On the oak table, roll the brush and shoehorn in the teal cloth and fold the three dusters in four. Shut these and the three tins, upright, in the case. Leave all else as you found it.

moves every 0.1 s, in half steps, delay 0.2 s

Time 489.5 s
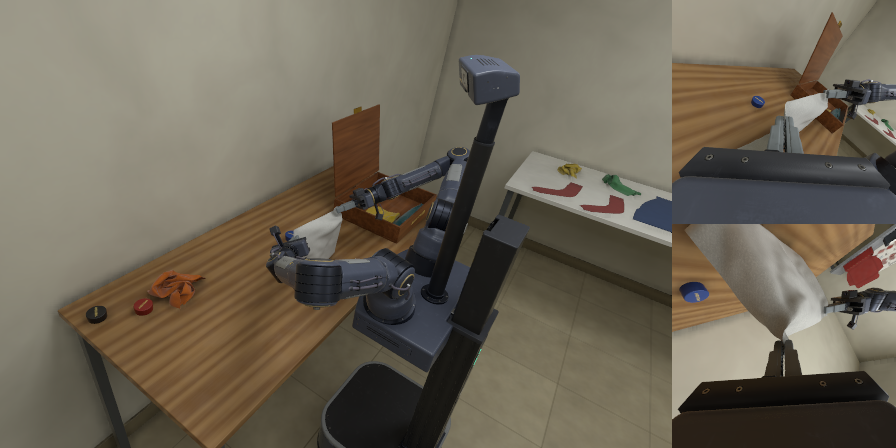C534 R519703575414526457530459414003e637663630 L486705528509526596591458503002e506646411

R521524485498504492500 L521522485494496494500
R521524485499504491500 L521522485494496494500
R521524485499504491500 L522524487493496495500
R522524487498504492500 L522524487493496495500
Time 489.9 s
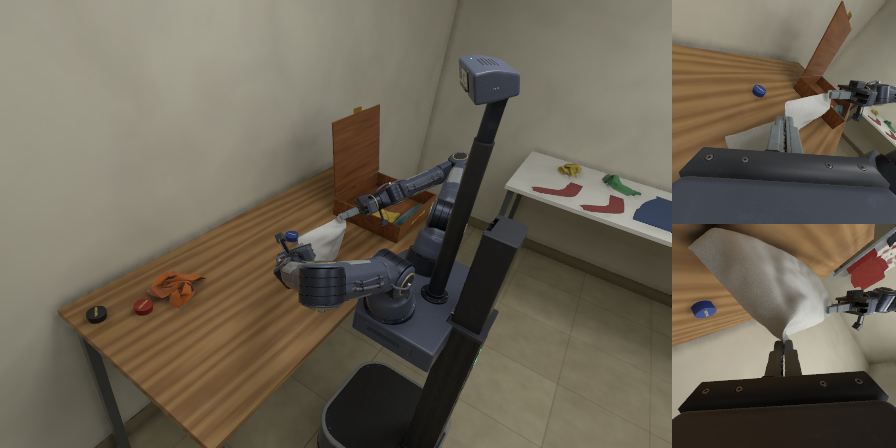C534 R523709572414531460524455414003e641669630 L491711525506531595589455509002e508646409

R522524487497504490500 L520524486493496495500
R520522486498504492500 L520522486495496496500
R516520488499502494500 L519520489495498496500
R514516492499502494500 L516516491495498496500
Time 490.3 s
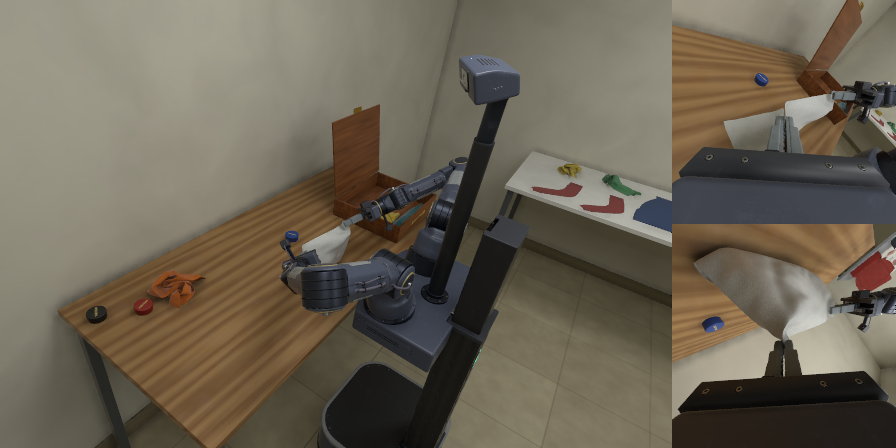C534 R528714569415536462519453414003e643674630 L495716522505535593587452514002e510647408

R510510494 L509510492496498498500
R506504494 L505504497
hold
R502500499 L502500499
